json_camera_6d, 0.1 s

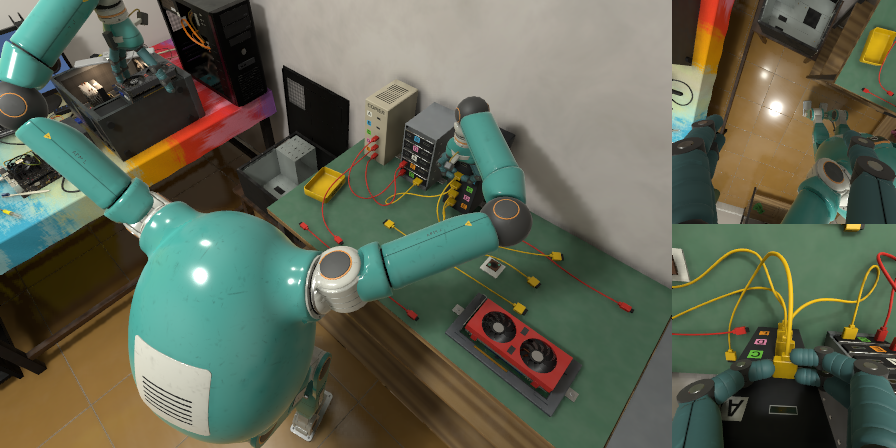R 341 -129 1077, 12 54 83, -79 -46 41, 16, tips 0 -18 129, 12 13 128, -12 17 131. L -464 -348 934, 5 61 79, 91 30 -29, 126, tips 0 75 145, 12 -74 147, -12 -74 147. Base. Camera 1722, -4 -62 -79
{"right": {"position": [0.341, -0.129, 1.077], "rotation": [-0.605, 0.706, -0.369, -0.786, -0.458, 0.415], "gripper": 0.016, "thumb": [0.000, -0.018, 0.129], "index": [0.012, 0.013, 0.128], "middle": [-0.012, 0.017, 0.131]}, "left": {"position": [-0.464, -0.348, 0.934], "rotation": [0.410, -0.731, 0.545, 0.911, 0.299, -0.285], "gripper": 0.126, "thumb": [0.000, 0.075, 0.145], "index": [0.012, -0.074, 0.147], "middle": [-0.012, -0.074, 0.147]}, "base": [0.000, 0.000, 0.000]}

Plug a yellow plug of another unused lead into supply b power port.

{"right": {"position": [0.349, -0.135, 1.082], "rotation": [-0.612, 0.706, -0.357, -0.781, -0.466, 0.416], "gripper": 0.001, "thumb": [0.000, -0.007, 0.122], "index": [0.012, 0.006, 0.125], "middle": [-0.012, 0.004, 0.125]}, "left": {"position": [-0.462, -0.350, 0.936], "rotation": [0.411, -0.729, 0.548, 0.911, 0.300, -0.284], "gripper": 0.126, "thumb": [0.000, 0.075, 0.145], "index": [0.012, -0.074, 0.147], "middle": [-0.012, -0.074, 0.147]}, "base": [0.000, 0.000, 0.000]}
